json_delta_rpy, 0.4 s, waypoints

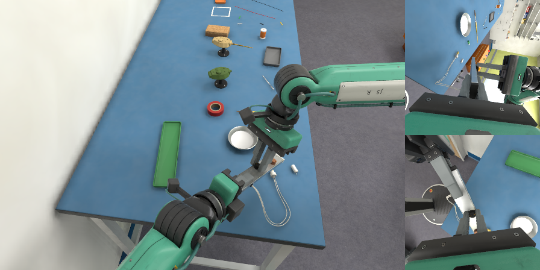R 608 -68 177, -12 35 -93, 99 5 -11, 16. L 583 -8 186, 23 -86 -44, 11 -43 90, 12. Camera 378 207 727, 54 -29 -79, -51 -86 -3

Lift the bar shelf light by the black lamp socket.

{"right": {"position": {"x": 0.2, "y": -0.1, "z": 0.1}, "rotation": {"roll": -0.1, "pitch": 0.0, "yaw": 0.1}, "grip": 0.32}, "left": {"position": {"x": 0.2, "y": -0.1, "z": -0.2}, "rotation": {"roll": 0.2, "pitch": -0.1, "yaw": 0.0}, "grip": 0.00}}
